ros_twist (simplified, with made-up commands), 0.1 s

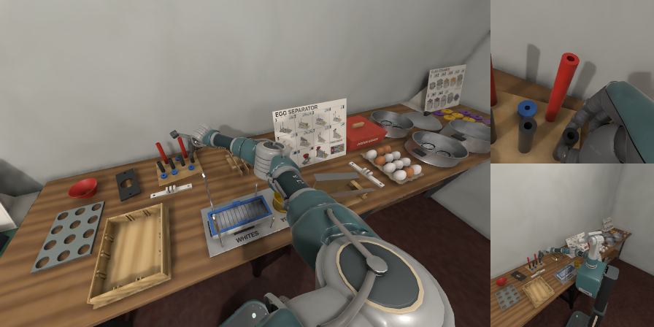R 789 -178 67, 13 31 -94, 95 -32 2, 4, tips 14 35 124, 16 63 125, 7 44 66, -10 40 59, -21 41 54. Base. Head -35 45. Camera 122 -50 625, 58 -40 -71, -57 -82 0

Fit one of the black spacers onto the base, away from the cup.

twist: {linear: {x: -0.007, y: -0.001, z: 0.107}, angular: {x: 0.00, y: 0.00, z: 0.00}}
gripper: {position: 0.000}
thumb: {thumb_x: 0.000, thumb_y: 0.000, thumb_z: 0.000}
index: {index_x: 0.000, index_y: 0.000, index_z: 0.000}
middle: {middle_x: 0.000, middle_y: 0.000, middle_z: 0.000}
ring: {ring_x: 0.000, ring_y: 0.000, ring_z: 0.000}
little: {little_x: 0.000, little_y: 0.000, little_z: 0.000}
cmd_vel: {linear: {x: 0.000, y: 0.000}, angular: {z: 0.00}}
head: {pan: 0.00, tilt: 0.00}
